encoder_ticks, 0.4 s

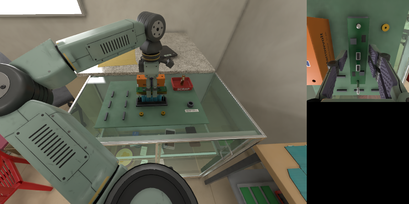R joints -61 114 71 111 60 97 33, 633 -13 95, 0 0 -100, -100 0 0, 46. Torso joints 571. Base. Head -3 47. Camera 236 -4 432, 69 -3 -73, -5 -100 0
1357,3346,2857,3316,2734,3157,2428,46,571,0,0,2048,2018,2578

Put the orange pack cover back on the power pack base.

1411,3381,2849,3184,2718,3216,2480,56,571,0,0,2048,2018,2577
